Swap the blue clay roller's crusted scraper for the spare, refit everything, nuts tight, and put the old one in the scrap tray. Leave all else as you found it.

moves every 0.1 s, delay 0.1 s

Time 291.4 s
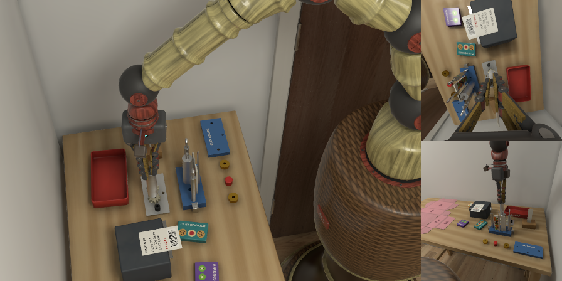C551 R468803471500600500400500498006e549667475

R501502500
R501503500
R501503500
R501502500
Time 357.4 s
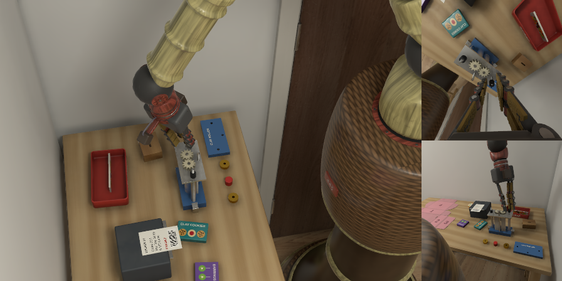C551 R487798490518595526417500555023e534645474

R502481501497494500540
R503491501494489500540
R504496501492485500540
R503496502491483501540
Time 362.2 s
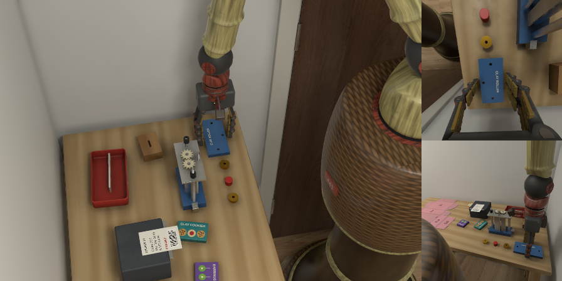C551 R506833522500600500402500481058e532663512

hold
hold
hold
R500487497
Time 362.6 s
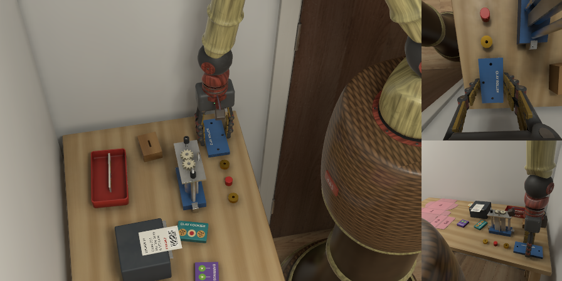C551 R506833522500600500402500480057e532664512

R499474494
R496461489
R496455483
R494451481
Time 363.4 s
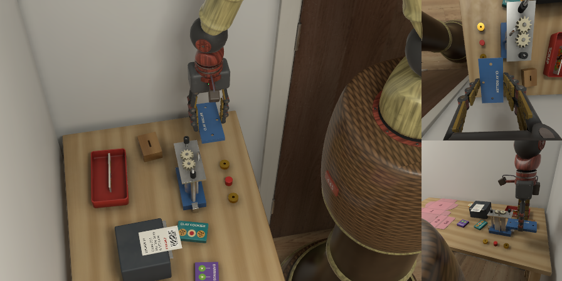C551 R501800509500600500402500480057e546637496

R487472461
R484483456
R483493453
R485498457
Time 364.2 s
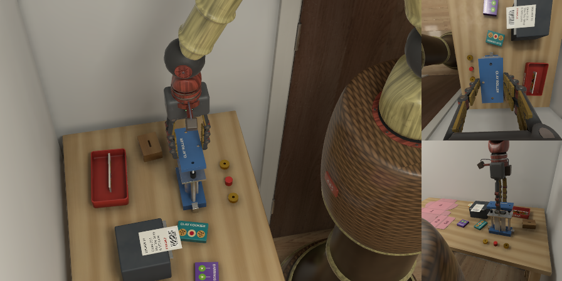C551 R491795481500600500402500480057e544635480

R501501500
hold
hold
hold
R501500500
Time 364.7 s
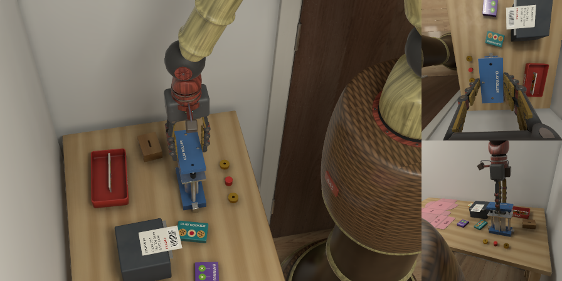C551 R491795481500600499402500480057e544636480

R501502500
R501503500
R501504499
R501504499
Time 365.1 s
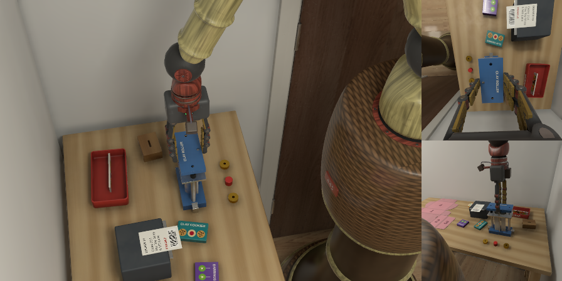C551 R491797481500600499402500480057e543637480

R501504500
R501503500
R502504500
R502498500
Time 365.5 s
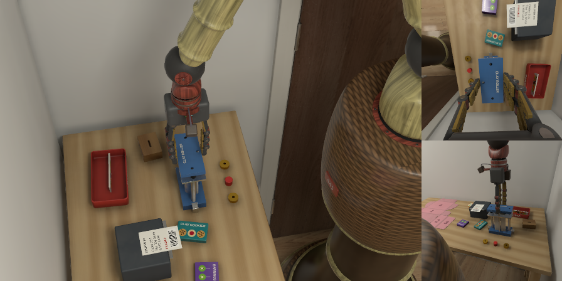C551 R490798481500600500402500480057e542638480

hold
hold
hold
hold
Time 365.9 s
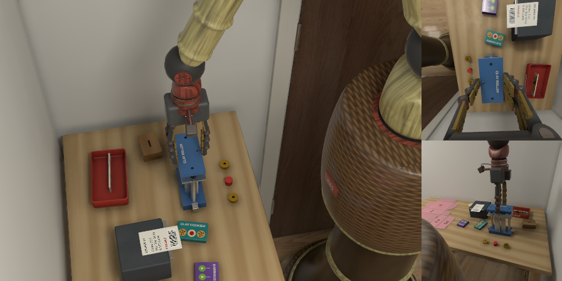C551 R491798481500600500402500480057e542638480

hold
R501499499
hold
R500500499
hold
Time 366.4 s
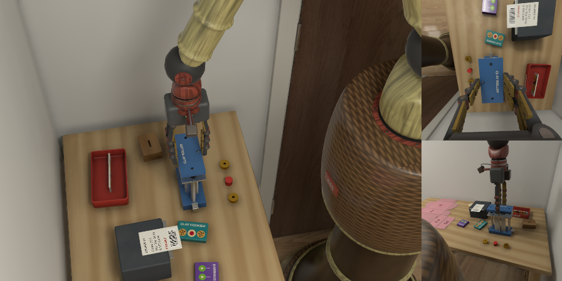C551 R490798481500600500402500480057e542638480

hold
R502499500
R503499501
R504500501
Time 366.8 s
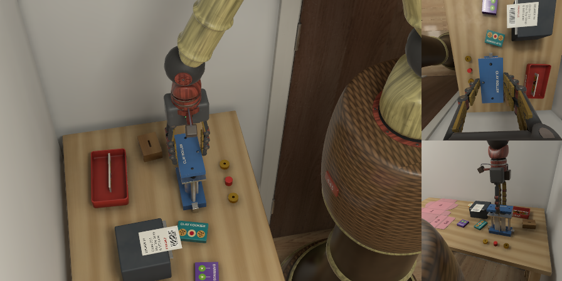C551 R491798481500600500402500480057e542638480

R503500500
R501500499
R501499498
hold
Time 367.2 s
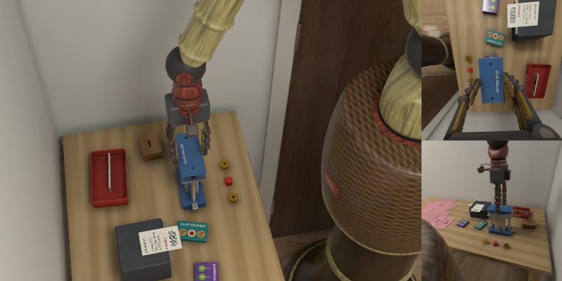C551 R491798481500600500402500480057e542638479

R501499500
R501499501
R501499502
R500498502
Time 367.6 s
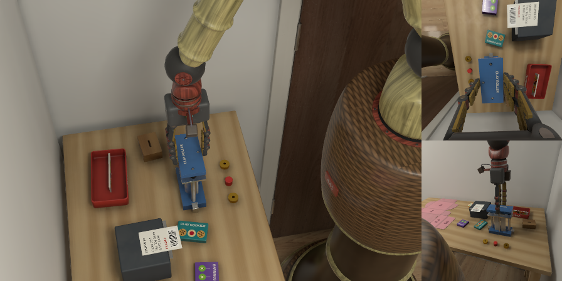C551 R491799481500600499402500480057e542638480

R501498500
hold
R501498499
hold
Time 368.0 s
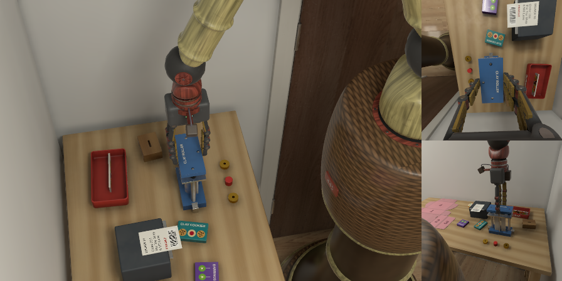C551 R491799481500600500402500480057e542638480

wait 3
R501499500
R501501500
R501503500
R501503499
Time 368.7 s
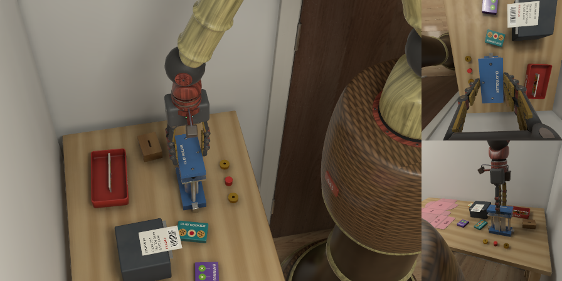C551 R491800481500600500402500480057e541639480

R501503499
R501503500
R501504500
R501503500
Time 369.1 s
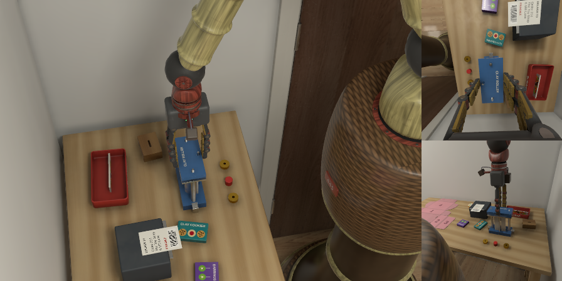C551 R491802481500600500402500480057e540640480

R501498500
R501497500
hold
hold
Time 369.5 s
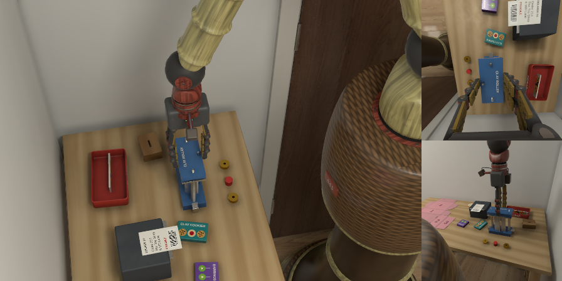C551 R491802481500600500402500480057e540640480

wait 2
R501499499
hold
R502499498
hold
R501499499
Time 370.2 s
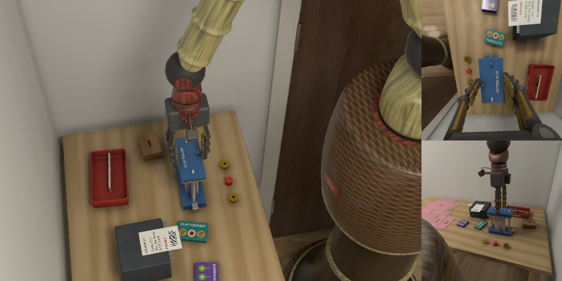C551 R491802481500600500402500480057e540640480

R501499500
R500499501
R500498502
R501498501
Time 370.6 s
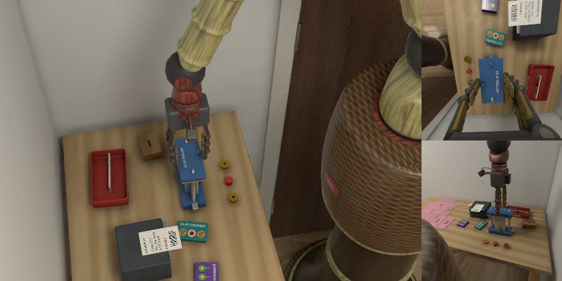C551 R491802481500600499402500480057e539641480

R502498499
hold
R503499500
R502499500
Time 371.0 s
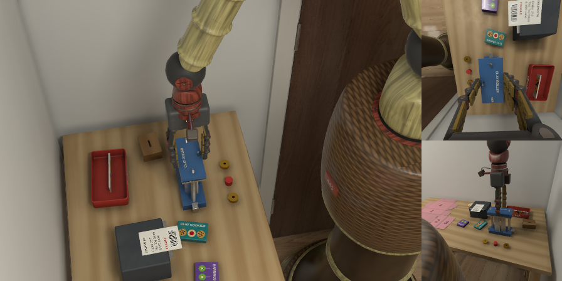C551 R491802481500600499402500480057e540640480

R500498500
R499498499
hold
R500499499
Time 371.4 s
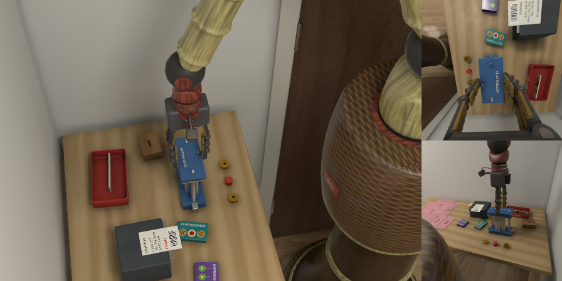C551 R491802481501600500402500480057e540641480

R501499500
hold
hold
R501499500500500500516
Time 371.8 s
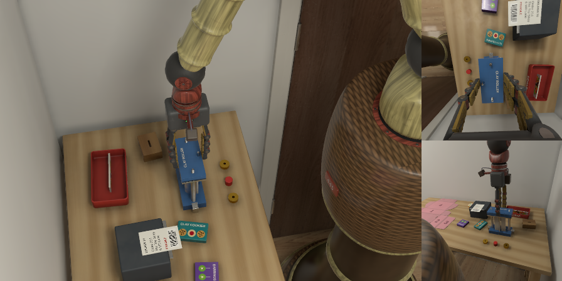C551 R491802481500600499402500480057e540641480

hold
hold
hold
hold
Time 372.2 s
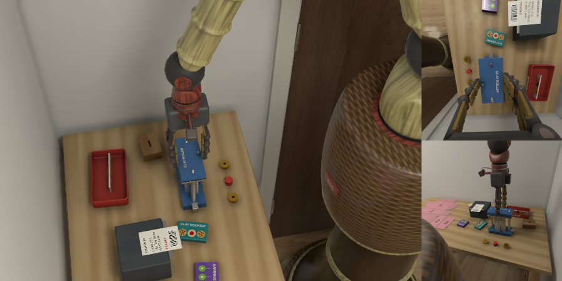C551 R491802481501600499402500480058e539641480

hold
hold
hold
hold
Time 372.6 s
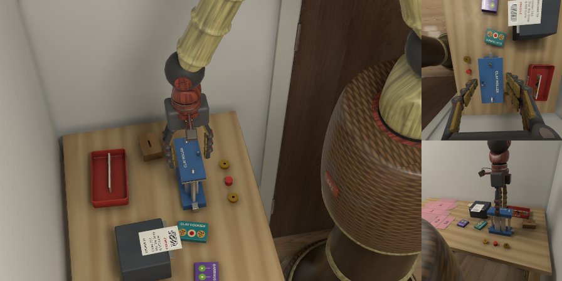C551 R491802481500600499402500480073e539641480

hold
R501485500501500500464
R502472500500498500500
R505468503500484501500
R511475507500469500500
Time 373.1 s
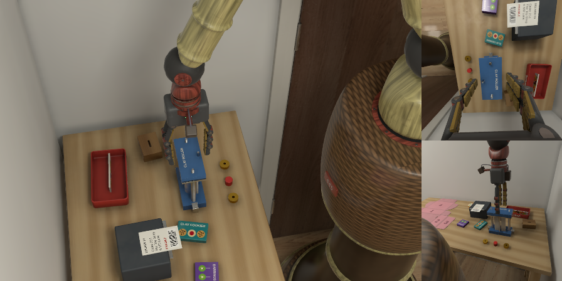C551 R491796481500600499403500477073e545635480

R513481509500457500500
R513485510500452500500
R513491511500450500500
R514496511500450500500
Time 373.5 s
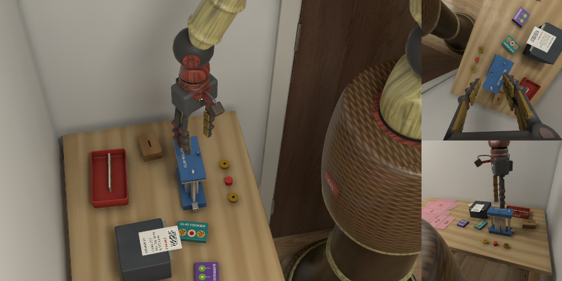C551 R496788485500600500434499424047e551630482

R515505511500449500500
R515514511500449500500
R515525511500449500500
R515533510500449500500
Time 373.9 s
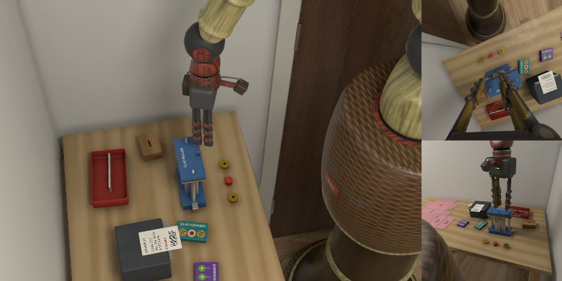C551 R501792490500600499502499400037e550632485

R515538511500450501500
R514538511500450501500
R516537511500449501500
R516537510500449501500
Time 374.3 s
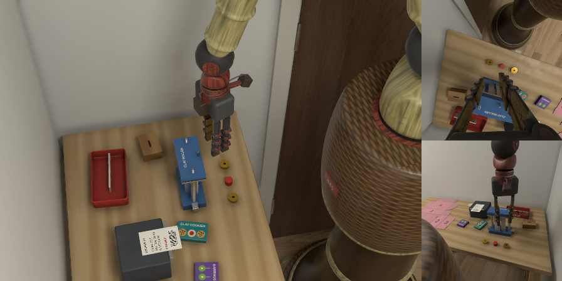C551 R507809494501600499568499427037e542643490

R514534509500453501500
R511529507501460501500
R508522504501475501500
R505515502
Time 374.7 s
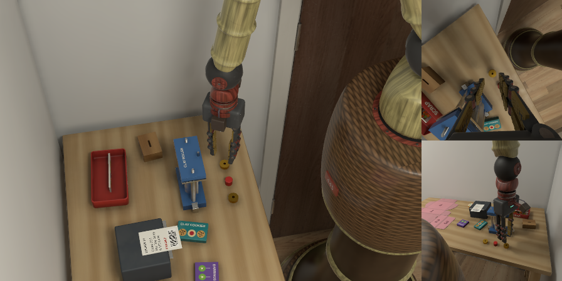C551 R512823498500600499598500481037e536653494

R502506501500498500500
R502501500
hold
hold
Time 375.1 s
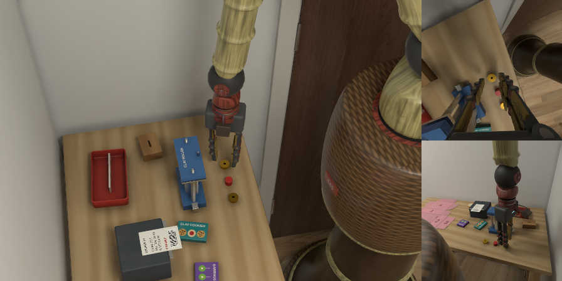C551 R512826499501600499599499485037e535655494

hold
R501507500
R502515501
R503517500
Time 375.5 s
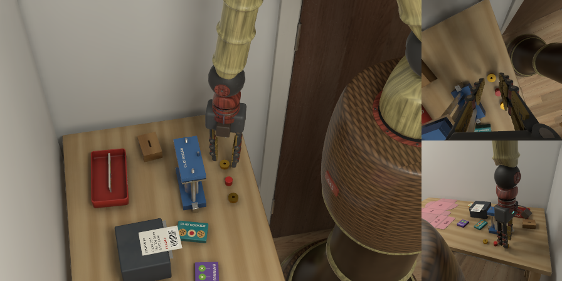C551 R512828499501600499599499485037e534658495

R502511500501500501463
R501504500
hold
hold
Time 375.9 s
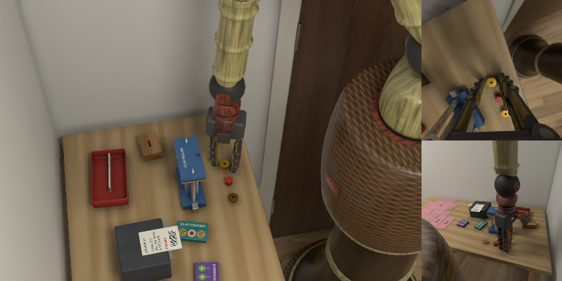C551 R513833499500600500599500485037e532661495

hold
hold
hold
hold
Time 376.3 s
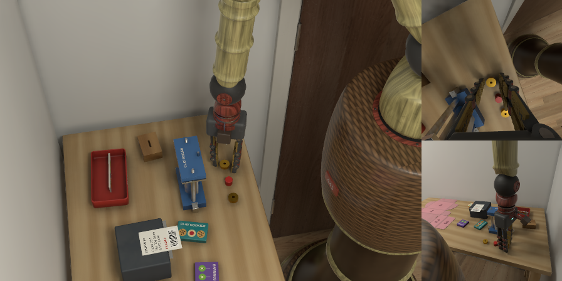C551 R513833499500600500599500485037e532661495

R501499499
hold
hold
hold
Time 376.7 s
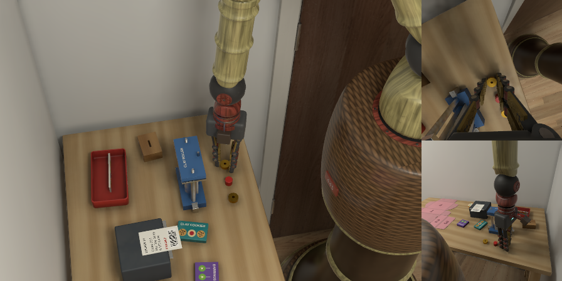C551 R513833499500600500599500485023e532661495

hold
hold
hold
R500486499500498500500
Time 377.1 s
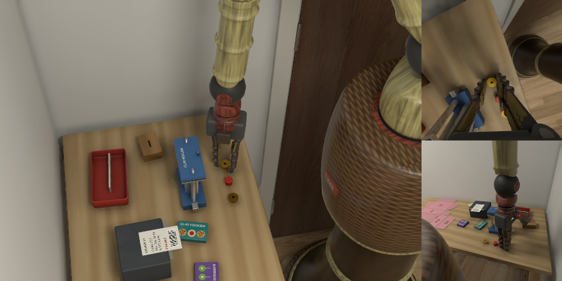C551 R513833499500600500599500485023e532661495

R498473499500495500500
R494460498499489500500
R492454497499484500500
R488449496500481500500
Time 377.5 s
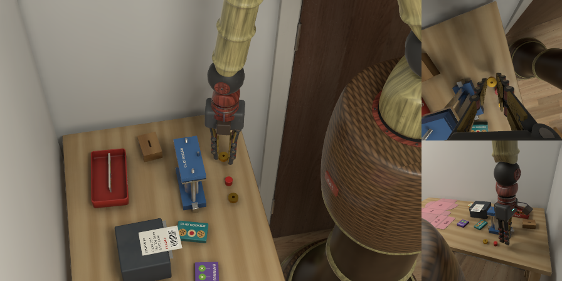C551 R510819498499600500600501499023e539649493

R488449496500480499500
R487449495500479499500
R484452495500476500500
R481466494499468500500
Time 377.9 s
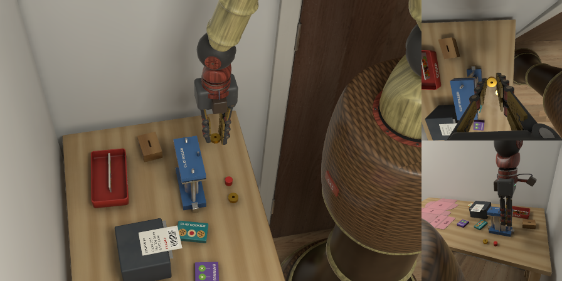C551 R504799497500600500596500530023e549635489

R477482494499461500500
R474493493500456500500
R473496493500456500500
R478496493500461500500
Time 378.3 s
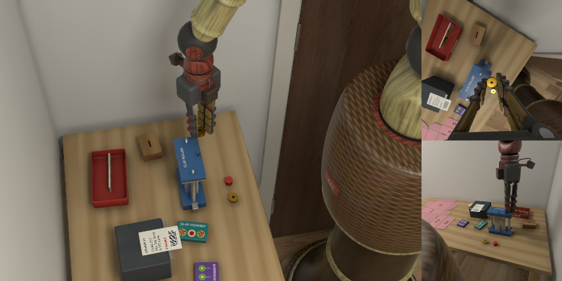C551 R494794494501600500562499578023e547635487

R485496495499468501500
R492500497499481501500
R496503498
R499503499
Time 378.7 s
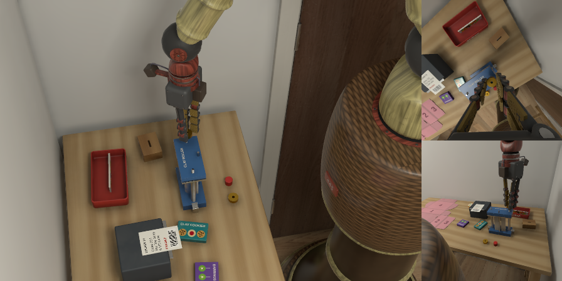C551 R489794492501600499536500593023e544637486

hold
hold
hold
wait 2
R501499499
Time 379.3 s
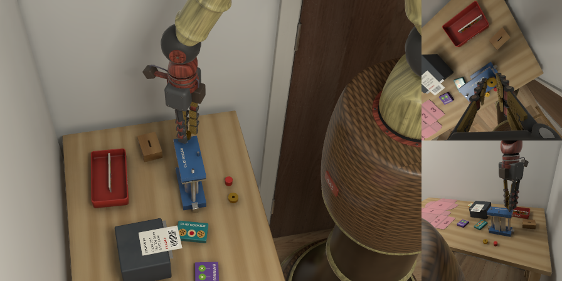C551 R488795492500600499536500593023e544637486

R500501499
R501502499
R501503500
R501503500
